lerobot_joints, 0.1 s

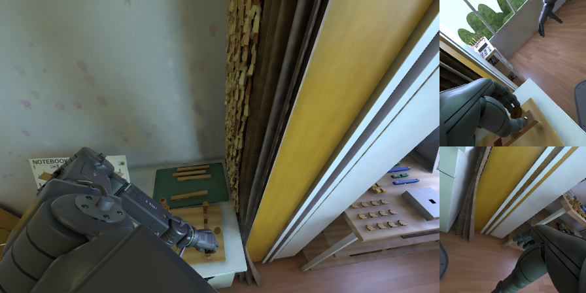R joints -24 38 -33 85 -10 -16 42, 222 -260 735, -9 -3 -100, 95 29 -10, 81, tips 13 -10 103, 18 89 104, 3 90 105, -11 90 102, -24 88 86. L joints 30 65 -102 114 -24 -23 71, 248 198 861, 0 0 -100, -66 76 0, 17, tips 13 -24 104, 21 -54 105, 6 -53 105, -9 -36 47, -18 -36 43. Torso joints 925. Base. Head 35 45. Camera 118 48 1599, 58 41 -70, 58 -81 0
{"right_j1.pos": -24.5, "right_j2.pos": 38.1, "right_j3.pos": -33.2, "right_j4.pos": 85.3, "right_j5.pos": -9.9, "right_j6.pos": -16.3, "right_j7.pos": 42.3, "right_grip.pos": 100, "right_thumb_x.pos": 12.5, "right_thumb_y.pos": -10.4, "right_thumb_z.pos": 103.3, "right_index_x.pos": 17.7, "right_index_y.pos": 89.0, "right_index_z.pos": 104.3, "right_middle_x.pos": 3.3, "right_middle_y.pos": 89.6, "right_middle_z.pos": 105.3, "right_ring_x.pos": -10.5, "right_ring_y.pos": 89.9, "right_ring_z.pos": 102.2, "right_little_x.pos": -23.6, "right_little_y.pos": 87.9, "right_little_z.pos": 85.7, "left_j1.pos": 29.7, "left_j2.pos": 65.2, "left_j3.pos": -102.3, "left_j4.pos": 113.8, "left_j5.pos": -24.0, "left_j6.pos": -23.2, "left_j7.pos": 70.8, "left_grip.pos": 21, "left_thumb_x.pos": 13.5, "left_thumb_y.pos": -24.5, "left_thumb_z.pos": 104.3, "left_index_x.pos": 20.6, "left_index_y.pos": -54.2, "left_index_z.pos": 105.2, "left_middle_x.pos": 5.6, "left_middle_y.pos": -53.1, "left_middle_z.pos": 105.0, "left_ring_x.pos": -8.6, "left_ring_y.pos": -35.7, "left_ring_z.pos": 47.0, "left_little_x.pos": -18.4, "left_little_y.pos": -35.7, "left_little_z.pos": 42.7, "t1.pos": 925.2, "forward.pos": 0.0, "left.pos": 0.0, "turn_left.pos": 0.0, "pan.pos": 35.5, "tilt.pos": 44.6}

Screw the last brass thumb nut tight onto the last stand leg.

{"right_j1.pos": -24.5, "right_j2.pos": 38.1, "right_j3.pos": -33.2, "right_j4.pos": 85.3, "right_j5.pos": -9.9, "right_j6.pos": -16.3, "right_j7.pos": 42.3, "right_grip.pos": 100, "right_thumb_x.pos": 12.5, "right_thumb_y.pos": -10.3, "right_thumb_z.pos": 103.3, "right_index_x.pos": 17.8, "right_index_y.pos": 89.0, "right_index_z.pos": 104.3, "right_middle_x.pos": 3.3, "right_middle_y.pos": 89.6, "right_middle_z.pos": 105.3, "right_ring_x.pos": -10.6, "right_ring_y.pos": 89.9, "right_ring_z.pos": 102.2, "right_little_x.pos": -23.6, "right_little_y.pos": 87.8, "right_little_z.pos": 85.8, "left_j1.pos": 26.0, "left_j2.pos": 65.4, "left_j3.pos": -98.2, "left_j4.pos": 111.5, "left_j5.pos": -29.0, "left_j6.pos": -19.0, "left_j7.pos": 75.7, "left_grip.pos": 2, "left_thumb_x.pos": 15.0, "left_thumb_y.pos": -40.5, "left_thumb_z.pos": 99.2, "left_index_x.pos": 19.1, "left_index_y.pos": -45.6, "left_index_z.pos": 102.8, "left_middle_x.pos": 5.2, "left_middle_y.pos": -46.1, "left_middle_z.pos": 102.3, "left_ring_x.pos": -8.9, "left_ring_y.pos": -34.9, "left_ring_z.pos": 47.6, "left_little_x.pos": -18.0, "left_little_y.pos": -35.2, "left_little_z.pos": 43.1, "t1.pos": 925.2, "forward.pos": 0.0, "left.pos": 0.0, "turn_left.pos": 0.0, "pan.pos": 35.3, "tilt.pos": 44.6}
